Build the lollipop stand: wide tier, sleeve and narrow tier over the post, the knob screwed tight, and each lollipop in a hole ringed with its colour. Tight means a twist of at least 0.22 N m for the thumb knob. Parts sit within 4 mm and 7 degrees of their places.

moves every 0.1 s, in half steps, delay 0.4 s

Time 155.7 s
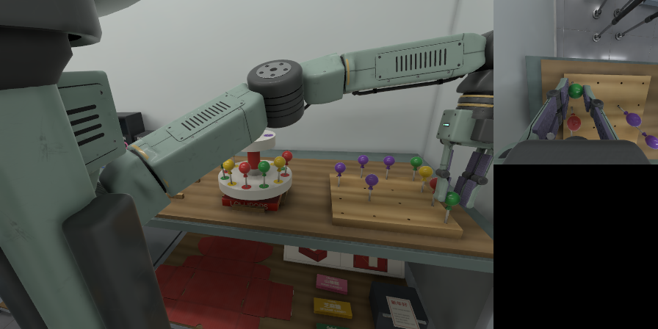C522 R594561349483597485404487523024e515513362

R424464549502496504500
R410476556502494504500
R408482558500494506500
R406482560500496506500
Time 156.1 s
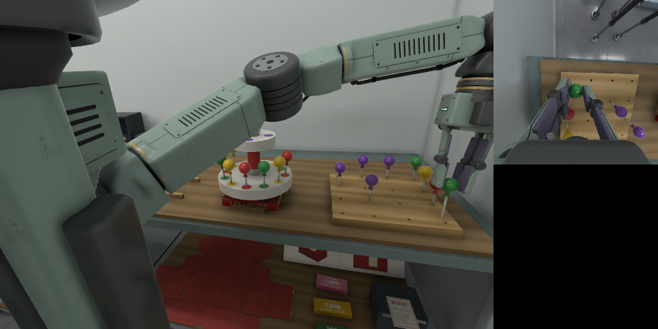C522 R591553351483597486404486523024e514510362

R406480564500496506500
R406480564502494506500
R408484566502494506500
R411486567500496506500
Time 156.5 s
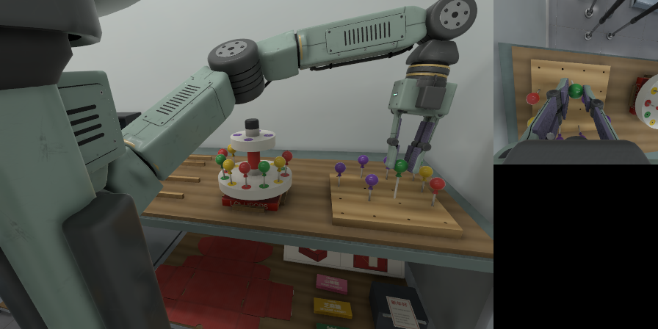C522 R573548363481597486403484519024e498503375

R411486569500496506500
R413484567500494506500
R413480569502494504500
R415478569502496504500
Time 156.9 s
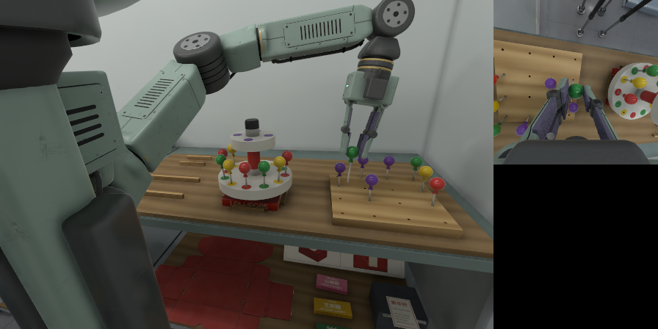C522 R555544376478597487403480515024e481498383

R420482561502496504500
R430494551500496506500
R455510530500498504500
R482522511
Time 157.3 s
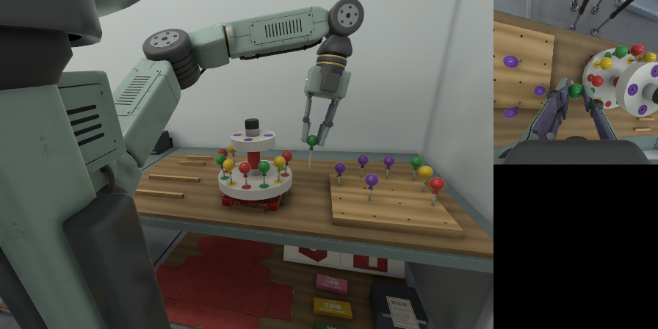C522 R537541391477596487403478511024e465496387

R498520500
R500512500
hold
hold
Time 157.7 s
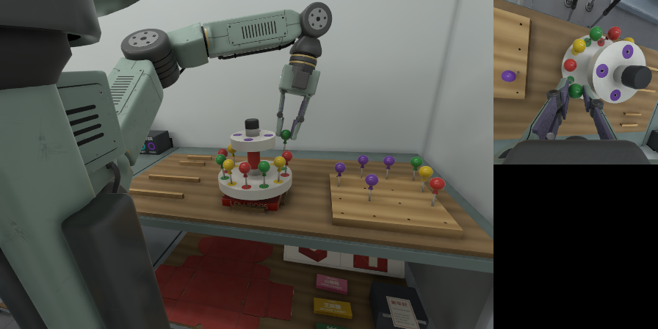C522 R525540399475596487403476509024e454495388

hold
R500502500
R500504502500500498500
R500508502502500496500
R500508502
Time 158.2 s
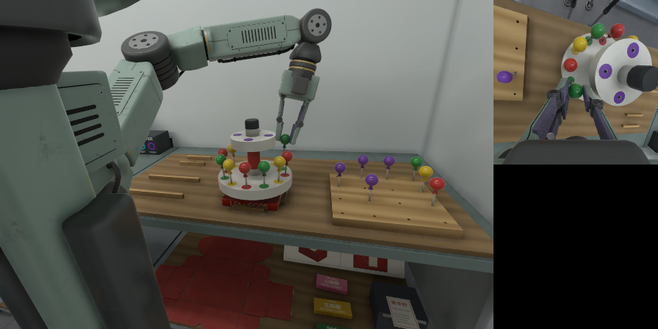C522 R525543399474596487404475510024e453496389

R500510500500500500500
R500510500
R500512500
R500512500
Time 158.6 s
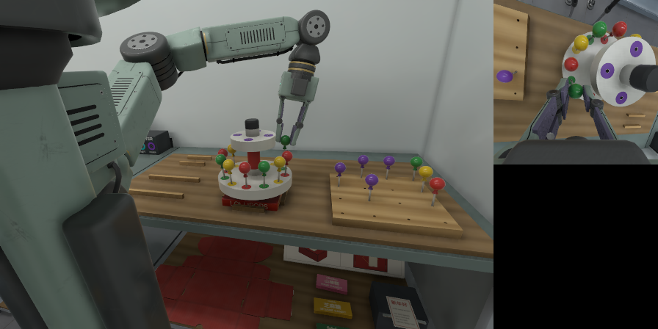C522 R525544400476596488403477509024e452496389

R500512498500500498500
R498510498502500496500e490514508
R498510500e488520512
R498510500500500498500e490522512
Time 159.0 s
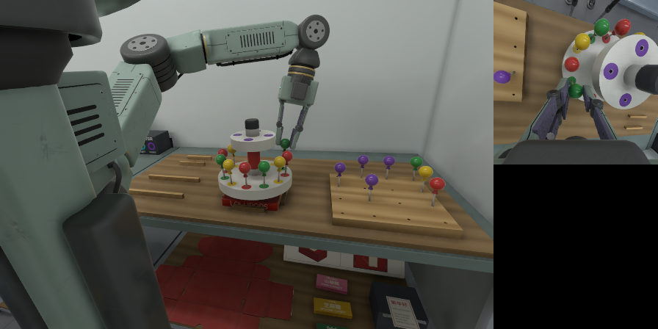C522 R525546400476596487403477509024e452497390

R498512500500500498500e494518510
R498512500
R498508500
hold
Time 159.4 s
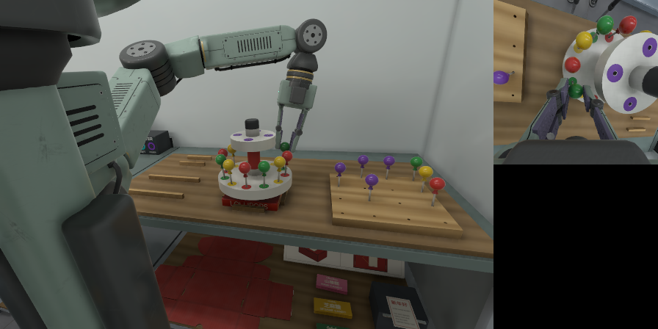C522 R525548400477597488403478509024e450499391

hold
R500502500500500500510
R500502500500500500507
hold
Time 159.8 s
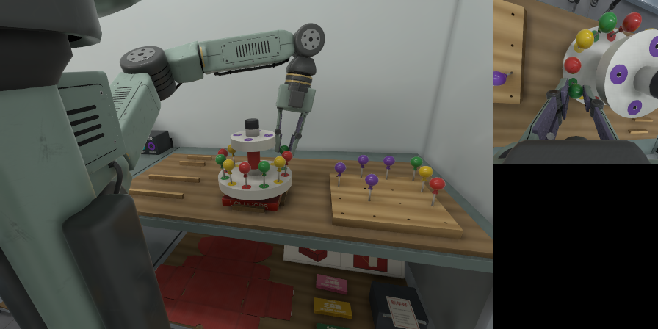C522 R524550400478597488403479509024e449502393

hold
R502496500
R506480502
R514464503500496500507
R538464499502480498500
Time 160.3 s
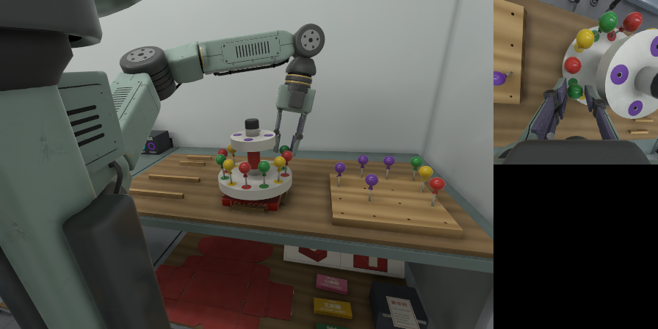C522 R524550400478597488403479509031e449502393

R568474491504460496500
R589494483506446496500
R601506478506438496500
R603512476504436496500e574524497
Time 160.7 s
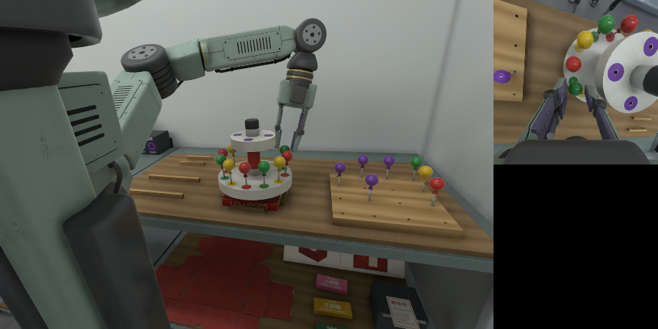C522 R526547400478597488403479508033e451501392

R603512476502434496500e574530497
R603514478500434498500
R605512478500434498500
R607514476498434498500
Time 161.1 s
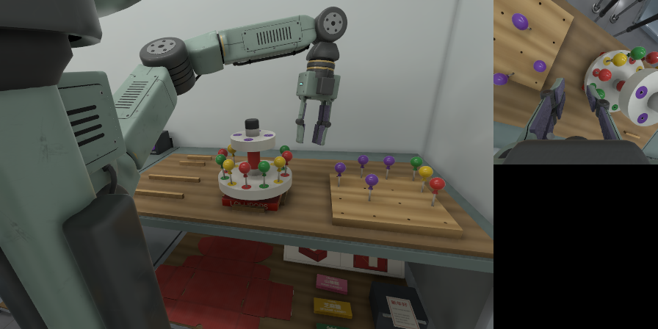C522 R542544397485598485405482474038e463499389

R607516476498436498500
R605516476496440498500
R603516476494444498500
R597522476494452498500
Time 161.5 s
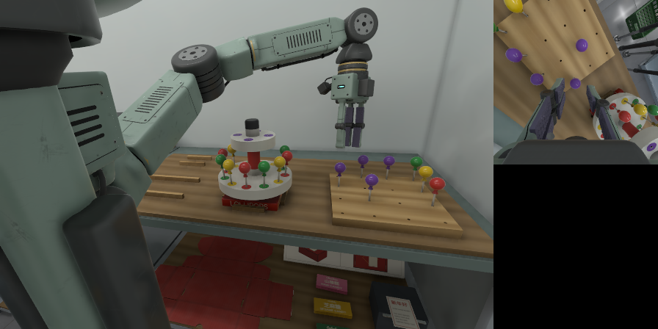C522 R563546392495598480427483434038e479504386

R587530477496462500500
R563534482498478500500
R536530487
R514518495
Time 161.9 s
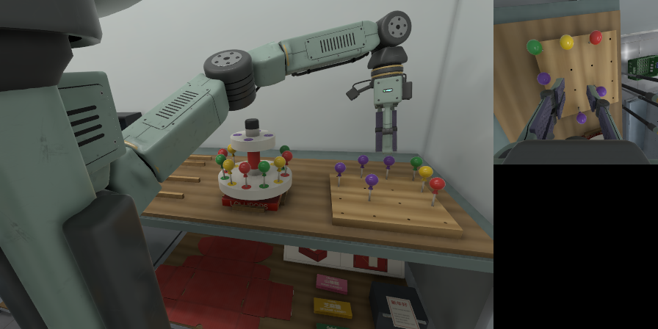C522 R585549386504597477461480410038e496508378

hold
hold
hold
R510514494
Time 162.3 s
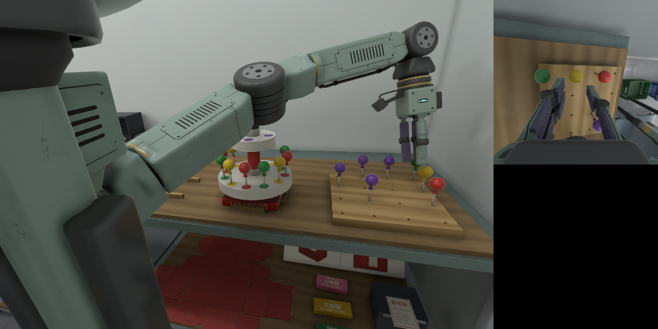C522 R598555382508597475478478405038e509514370

R518526489502500500496
R520530487
R514520491
R508508496
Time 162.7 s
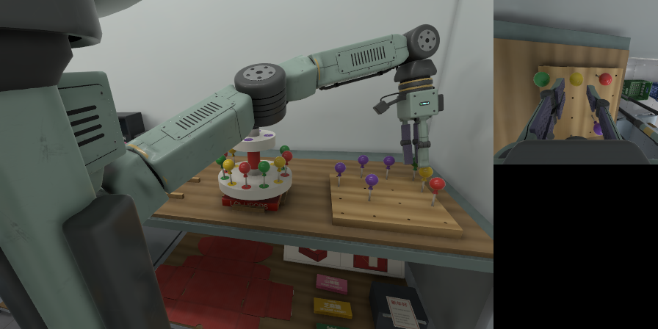C522 R599556382508597476477478405038e509514370

hold
hold
R500500500500500498487
hold
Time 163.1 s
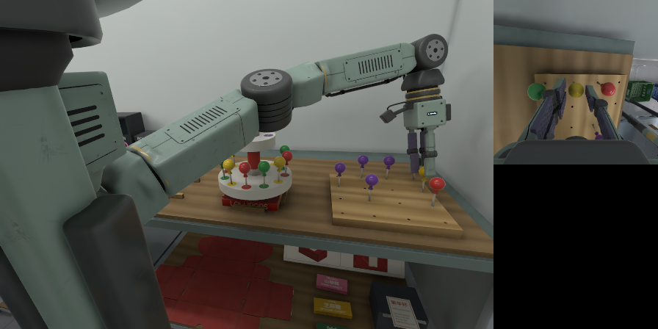C522 R602561380508597477477479405034e511517369

hold
hold
hold
hold
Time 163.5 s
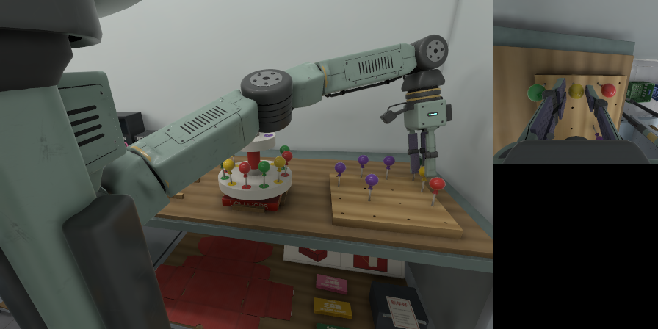C522 R602561380509597477477479405034e511517369

hold
hold
R500496500500500500496
R500478500
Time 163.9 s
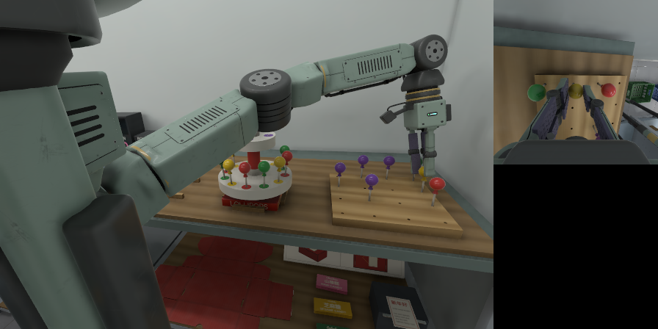C522 R602561380509597477477479405024e511517369

R496458502500502500500
R472444513500512500500
R443444528498522500500
R418456541498530500500
R404466548498534500500
R398472548498538502500
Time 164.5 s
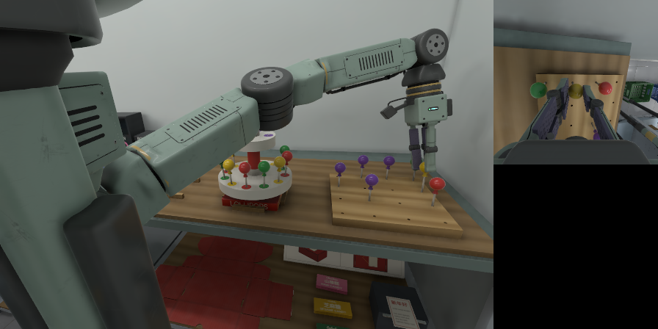C522 R602557380509597477477479405024e512515368

R398470546498538502500
R396472546498538502500
R394474544498538500500
R393480540498538502500
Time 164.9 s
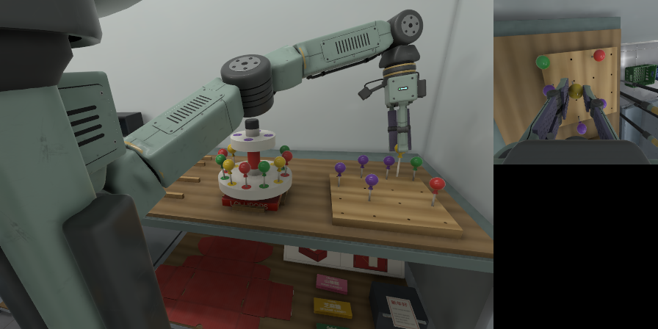C522 R587547387505597475459479411024e501509376

R389484536498538502500
R387488532498538502500
R387492530498536502500
R387490528496536502500
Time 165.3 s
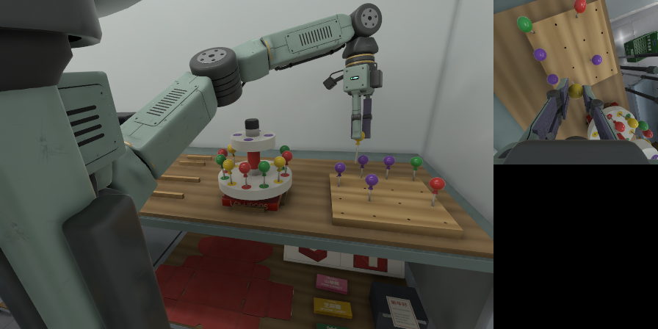C522 R566542397498596474437478425024e485505384

R389492526496534502500
R399500522498530502500
R411510517500526502500
R444522508500516502500
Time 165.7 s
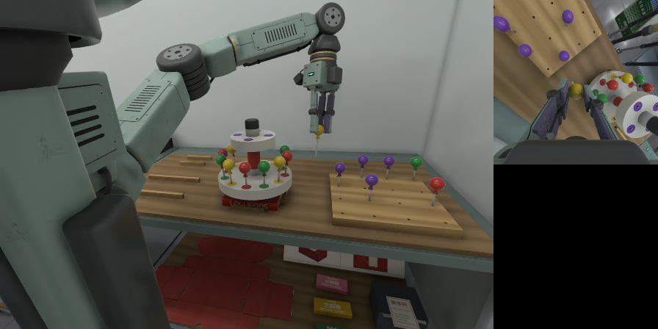C522 R543539404490596475420477445024e467502390

R476528503
R498522500498502500500
hold
R500502500
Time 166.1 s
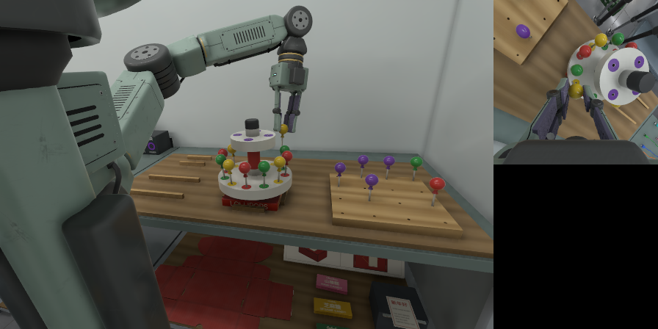C522 R522539409484596477410476463024e450501392

hold
hold
hold
R502502500
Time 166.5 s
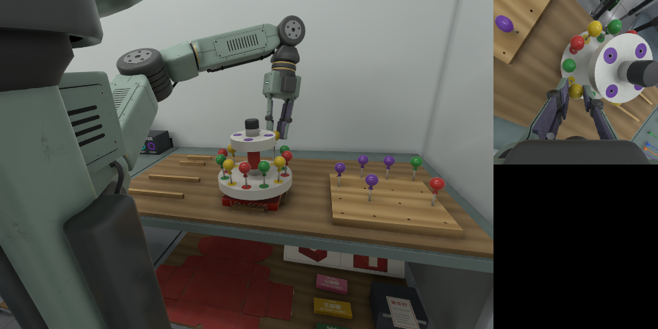C522 R519543409483596476409476467024e447503393

R500504500500500496500
R500508500
R498508500
R500508502
R500510502
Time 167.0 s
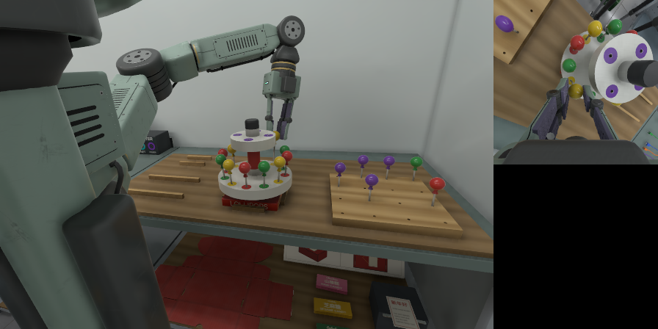C522 R520543409484596476409476467024e447503393

R500512500
R500512500500498498500
R500512500
R498510498502500498500
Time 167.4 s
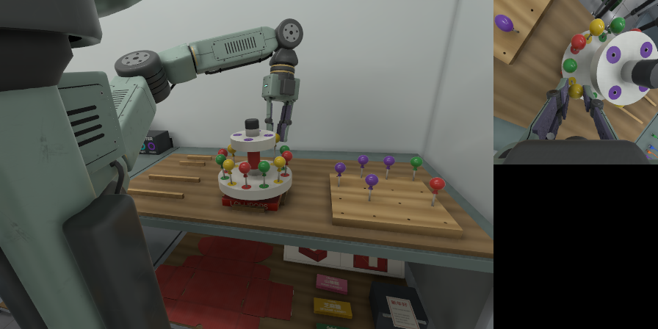C522 R519545410485596476408478467024e445504393

R498512498
R498510498502500498500
R498512498
R498510498502500498500
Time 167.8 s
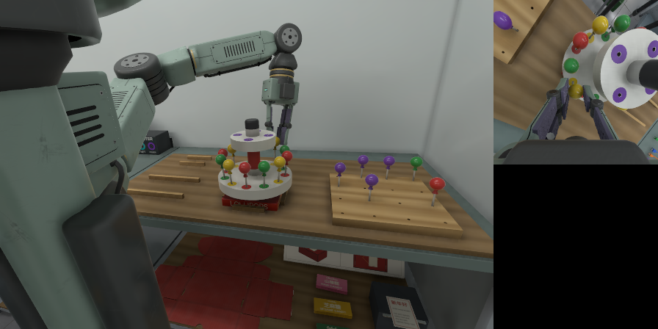C522 R519547409486596476409478466024e444505394

R500508500
R500504500
hold
hold
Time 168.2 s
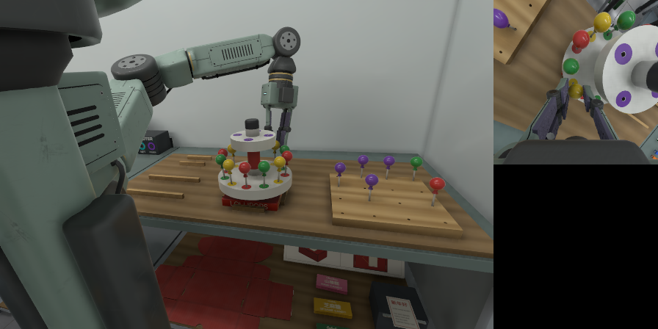C522 R519550409487597477408480466024e443505394

R500502500500500500510
R500502500500500500507
hold
hold
R502488502
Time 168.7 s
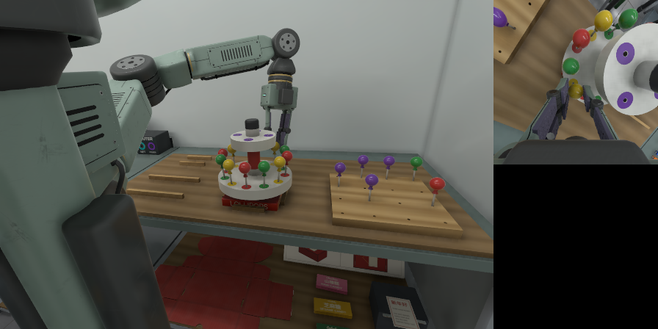C522 R519550409488597478408480466024e442505394

R506466508
R528458501500494500507
R563472482500482502500
R593492464500472502500
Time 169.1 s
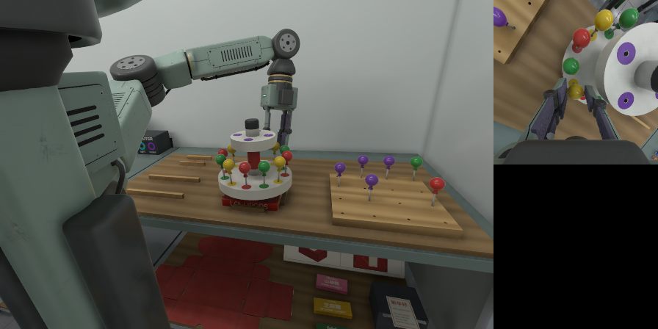C522 R519550409488597478408480466031e442506394

R606504452498468502500
R604510448498468504500
R608512444498468504500
R608512442498466502500
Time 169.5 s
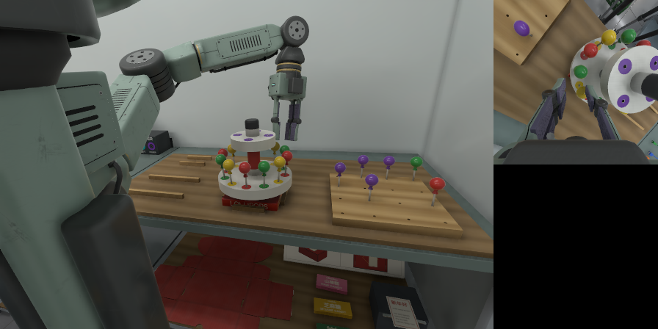C522 R528544407489597477411480458037e448503393

R606512442498466502500
R606514442498468502500
R604516444498470504500
R604516444498470504500
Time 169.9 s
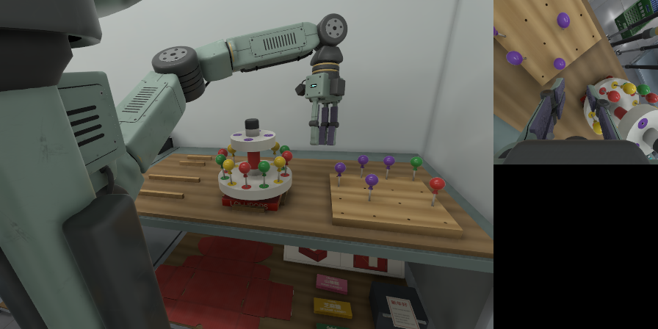C522 R549546396492596473424477440038e466503391

R606514444498470504500
R602516444498474502500
R598522444498476502500
R576528453498482502500
